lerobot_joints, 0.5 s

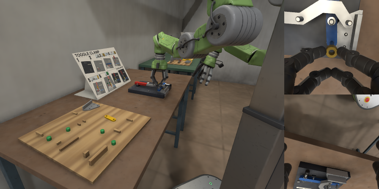R joints -5 -49 65 93 156 122 -8, 371 -98 111, 15 31 -94, -91 42 0, 126, tips 18 -74 147, 18 74 147, -18 74 147, -18 -74 147. L joints -6 -35 91 41 41 -119 92, 451 156 89, 0 0 -100, -70 -71 0, 14, tips 18 15 146, 18 -15 146, -18 -6 146, -18 6 146. Torso joints 796. Base. Camera -330 617 391, 84 -38 -39, -40 -91 1
{"right_j1.pos": -4.9, "right_j2.pos": -49.4, "right_j3.pos": 65.4, "right_j4.pos": 93.3, "right_j5.pos": 155.7, "right_j6.pos": 121.7, "right_j7.pos": -8.1, "right_grip.pos": 100, "right_thumb_x.pos": 18.4, "right_thumb_y.pos": -73.8, "right_thumb_z.pos": 146.7, "right_index_x.pos": 18.4, "right_index_y.pos": 73.6, "right_index_z.pos": 146.7, "right_middle_x.pos": -18.4, "right_middle_y.pos": 73.6, "right_middle_z.pos": 146.7, "right_ring_x.pos": -18.4, "right_ring_y.pos": -73.7, "right_ring_z.pos": 146.7, "left_j1.pos": -6.4, "left_j2.pos": -34.7, "left_j3.pos": 90.9, "left_j4.pos": 40.6, "left_j5.pos": 40.6, "left_j6.pos": -119.2, "left_j7.pos": 92.1, "left_grip.pos": 11, "left_thumb_x.pos": 18.2, "left_thumb_y.pos": 14.6, "left_thumb_z.pos": 146.4, "left_index_x.pos": 18.4, "left_index_y.pos": -15.5, "left_index_z.pos": 146.4, "left_middle_x.pos": -18.4, "left_middle_y.pos": -6.5, "left_middle_z.pos": 145.8, "left_ring_x.pos": -18.4, "left_ring_y.pos": 6.0, "left_ring_z.pos": 146.0, "t1.pos": 795.9, "forward.pos": 0.0, "left.pos": 0.0, "turn_left.pos": 0.0}

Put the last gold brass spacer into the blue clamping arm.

{"right_j1.pos": -4.9, "right_j2.pos": -49.4, "right_j3.pos": 65.4, "right_j4.pos": 93.3, "right_j5.pos": 155.7, "right_j6.pos": 121.7, "right_j7.pos": -8.1, "right_grip.pos": 100, "right_thumb_x.pos": 18.4, "right_thumb_y.pos": -73.8, "right_thumb_z.pos": 146.7, "right_index_x.pos": 18.4, "right_index_y.pos": 73.6, "right_index_z.pos": 146.7, "right_middle_x.pos": -18.4, "right_middle_y.pos": 73.6, "right_middle_z.pos": 146.7, "right_ring_x.pos": -18.4, "right_ring_y.pos": -73.6, "right_ring_z.pos": 146.7, "left_j1.pos": -6.3, "left_j2.pos": -34.4, "left_j3.pos": 89.9, "left_j4.pos": 40.6, "left_j5.pos": 39.9, "left_j6.pos": -118.1, "left_j7.pos": 91.5, "left_grip.pos": 0, "left_thumb_x.pos": 18.2, "left_thumb_y.pos": 10.8, "left_thumb_z.pos": 145.0, "left_index_x.pos": 18.4, "left_index_y.pos": -10.0, "left_index_z.pos": 144.4, "left_middle_x.pos": -18.4, "left_middle_y.pos": -1.8, "left_middle_z.pos": 143.7, "left_ring_x.pos": -18.4, "left_ring_y.pos": 1.4, "left_ring_z.pos": 143.9, "t1.pos": 795.9, "forward.pos": -0.1, "left.pos": 0.0, "turn_left.pos": 0.0}
